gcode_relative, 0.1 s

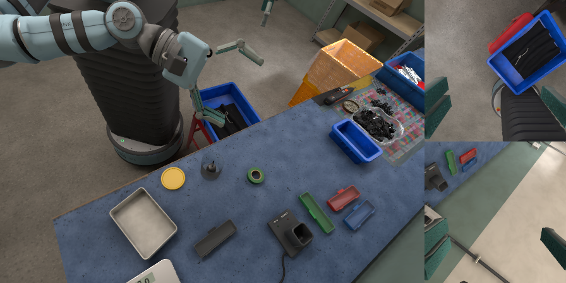R 518 -444 422, 95 -7 -29, 29 50 82, 120. L 552 212 260, 0 0 -100, 0 -100 0, 120. Camera 494 -743 704, -2 53 -85, 96 23 13

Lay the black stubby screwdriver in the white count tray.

T1 G91 G1 X-5.9 Y-12.5 Z-16.2 A15.4 B5.4 C-8.3 S120.0
